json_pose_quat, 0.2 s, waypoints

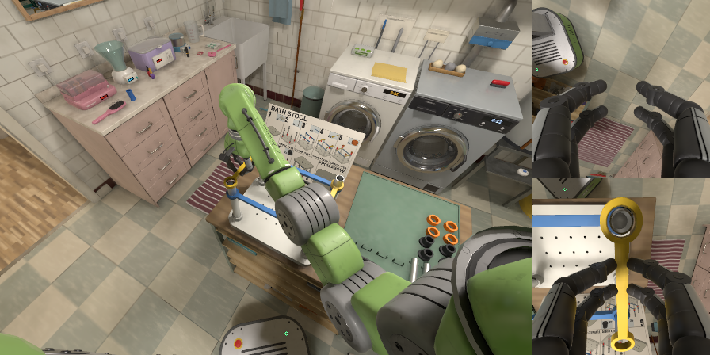R 585 -8 273, 3 5 -100, 61 79 6, 9, tips 18 -11 146, 18 14 146, -18 14 146, -18 -12 146. L 163 585 161, 0 0 -100, 26 97 0, 34, tips 18 25 146, 18 -25 146, -18 -25 147, -18 25 147. Base. Head -9 52. Camera 107 -10 824, 61 -10 -79, -17 -99 0
{"right": {"position": [0.585, -0.008, 0.273], "rotation": [0.007, 0.325, 0.945, 0.028], "gripper": 0.009, "thumb": [0.018, -0.011, 0.146], "index": [0.018, 0.014, 0.146], "middle": [-0.018, 0.014, 0.146], "ring": [-0.018, -0.012, 0.146]}, "left": {"position": [0.163, 0.585, 0.161], "rotation": [0.002, -0.129, -0.992, -0.001], "gripper": 0.034, "thumb": [0.018, 0.025, 0.146], "index": [0.018, -0.025, 0.146], "middle": [-0.018, -0.025, 0.147], "ring": [-0.018, 0.025, 0.147]}, "base": [0.000, 0.000, 0.000], "head": [-0.166, 0.909]}

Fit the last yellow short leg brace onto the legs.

{"right": {"position": [0.585, -0.008, 0.268], "rotation": [0.008, 0.326, 0.945, 0.026], "gripper": 0.000, "thumb": [0.018, 0.012, 0.134], "index": [0.018, -0.020, 0.126], "middle": [-0.018, -0.019, 0.127], "ring": [-0.018, 0.020, 0.127]}, "left": {"position": [0.163, 0.586, 0.161], "gripper": 0.035, "thumb": [0.018, 0.025, 0.147], "index": [0.018, -0.025, 0.147]}}
